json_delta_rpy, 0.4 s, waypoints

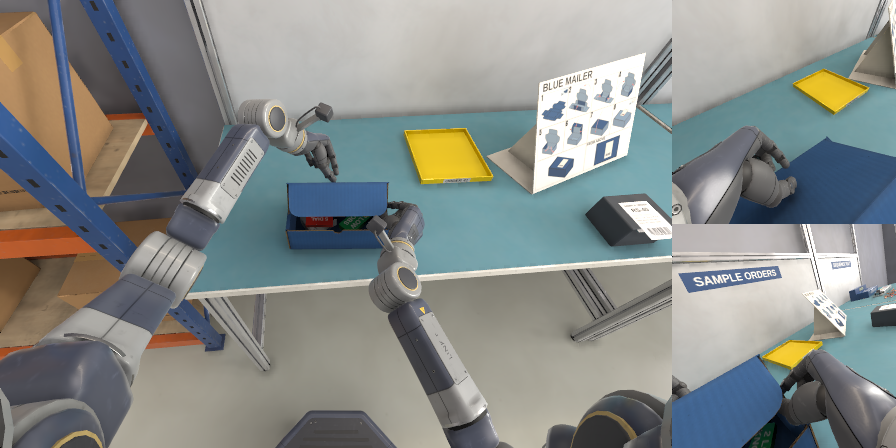R 564 -116 1014, 81 34 -47, 49 -84 24, 0, tips 19 38 124, 16 55 126, 7 45 63, -10 43 56, -22 42 51. L 652 7 1041, -22 -43 -88, -97 21 14, 5, tips 15 -32 124, 15 -61 126, 6 -43 74, -10 -40 66, -22 -40 59. Base. Head 0 52. Camera 109 0 1535, 62 0 -79, 0 -100 0

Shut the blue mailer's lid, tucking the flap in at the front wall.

{"right": {"position": {"x": -21.2, "y": -4.2, "z": 2.3}, "rotation": {"roll": -0.1, "pitch": 0.4, "yaw": 0.5}, "grip": 0.06, "thumb": {"thumb_x": -2.6, "thumb_y": -5.7, "thumb_z": -0.1}, "index": {"index_x": -1.4, "index_y": 7.1, "index_z": -0.9}, "middle": {"middle_x": 0.0, "middle_y": -1.0, "middle_z": 4.0}, "ring": {"ring_x": 0.0, "ring_y": -2.0, "ring_z": 3.0}, "little": {"little_x": 0.0, "little_y": -1.0, "little_z": 3.0}}, "left": {"position": {"x": 0.9, "y": 0.8, "z": -0.3}, "thumb": {"thumb_x": 0.5, "thumb_y": -0.4, "thumb_z": 0.3}, "index": {"index_x": -0.3, "index_y": 0.1, "index_z": 0.0}, "middle": {"middle_x": -0.1, "middle_y": 0.0, "middle_z": 0.1}, "ring": {"ring_x": 0.0, "ring_y": 0.1, "ring_z": 0.0}, "little": {"little_x": 0.0, "little_y": -0.1, "little_z": 0.0}}, "base": {"forward": -0.1, "left": 0.1, "turn_left": 0.0}}
